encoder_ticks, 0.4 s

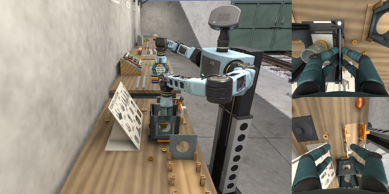R joints 119 84 -98 135 -73 102 74, 326 -288 294, 0 0 -100, -93 37 0, 45, tips 19 -31 131, 19 31 131, -19 31 131, -19 -31 131. L joints 92 39 -99 114 89 -82 -30, 411 105 161, 0 0 -100, 25 97 0, 4, tips 18 9 130, 19 -11 131, -19 -10 131, -19 9 131. Torso joints 735. Base. Camera 715 980 676, -20 -90 -39, -98 22 0
3398,3001,937,3582,1216,3211,2894,45,19,-31,131,19,31,131,-19,31,131,-19,-31,131,3100,2496,923,3342,3057,1111,1705,4,18,9,130,19,-11,131,-19,-10,131,-19,9,131,735,0,0,2048

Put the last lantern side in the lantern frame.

3398,3002,937,3583,1216,3211,2895,46,19,-31,131,19,32,131,-19,32,131,-19,-32,131,3117,2498,939,3346,3079,1091,1705,22,18,19,131,19,-20,131,-19,-19,131,-19,19,131,735,0,0,2048
